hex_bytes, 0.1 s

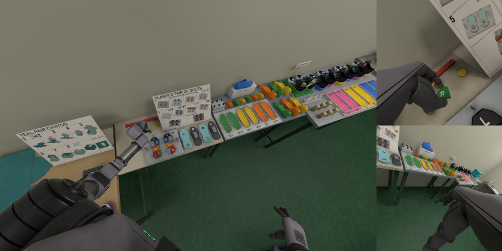R 388 698 -143, 0 100 0, 53 0 85, 96, tips 15 -12 123, 26 105 124, 5 106 125, -16 106 122, -40 102 103. L -328 886 399, -1 100 0, 19 0 -98, 10, tips 15 -28 125, 22 -63 126, 5 -43 69, -12 -41 61, -27 -39 55. Base. Head 32 64. Camera 949, 0 90 44, 100 0 0

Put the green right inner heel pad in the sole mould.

8008008008008008000008008008008008008008008008008008008008008008008828E97D98027FE619FFF800800800800800800800800800800800800800800800800800800800800
